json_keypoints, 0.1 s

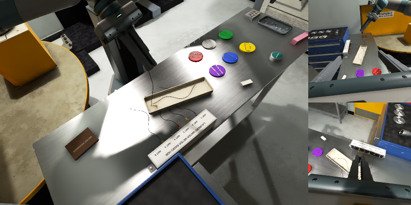R 591 -257 229, 69 9 -72, 13 -99 0, 7. L 646 162 293, -6 -92 -38, -100 4 5, 128. Camera 901 -471 600, -46 30 -84, 67 74 -10
{"right": {"points": [508.3, -267.3, 315.1, 589.0, -243.1, 228.6, 592.5, -270.3, 228.6]}, "left": {"points": [652.4, 273.1, 338.6, 571.9, 165.5, 295.9, 719.6, 159.4, 289.2]}}

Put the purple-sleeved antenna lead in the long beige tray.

{"right": {"points": [520.2, -243.4, 284.9, 599.5, -222.6, 196.7, 602.3, -242.6, 196.7]}, "left": {"points": [652.7, 273.2, 338.3, 572.2, 165.6, 295.6, 719.9, 159.5, 289.0]}}
